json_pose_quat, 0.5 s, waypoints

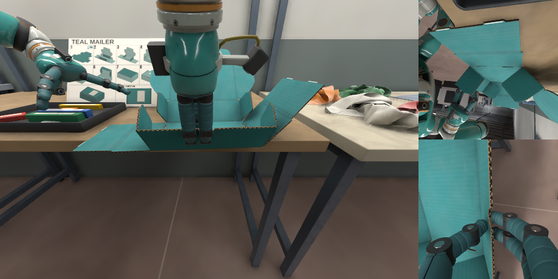R 414 20 859, 35 1 -94, -93 -7 -35, 0, tips 0 -9 146, 12 9 148, -12 9 147. L 550 278 887, -26 -76 -59, 96 -26 -8, 126, tips 0 101 126, 12 -102 129, -12 -101 129. Base. Head 0 28. Camera 190 0 962, 88 0 -47, 0 -100 0
{"right": {"position": [0.414, 0.020, 0.859], "rotation": [0.126, -0.722, 0.669, -0.126], "gripper": 0.000, "thumb": [0.000, -0.009, 0.146], "index": [0.012, 0.009, 0.148], "middle": [-0.012, 0.009, 0.147]}, "left": {"position": [0.550, 0.278, 0.887], "rotation": [0.244, 0.697, 0.557, -0.379], "gripper": 0.126, "thumb": [0.000, 0.101, 0.126], "index": [0.012, -0.102, 0.129], "middle": [-0.012, -0.101, 0.129]}, "base": [0.000, 0.000, 0.000], "head": [0.000, 0.490]}

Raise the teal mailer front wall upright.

{"right": {"position": [0.422, 0.020, 0.860], "rotation": [0.097, -0.727, 0.673, -0.098], "thumb": [0.000, 0.007, 0.137], "index": [0.012, -0.003, 0.141], "middle": [-0.012, -0.003, 0.141]}, "left": {"thumb": [0.000, 0.102, 0.126], "index": [0.012, -0.103, 0.128], "middle": [-0.012, -0.102, 0.129]}}
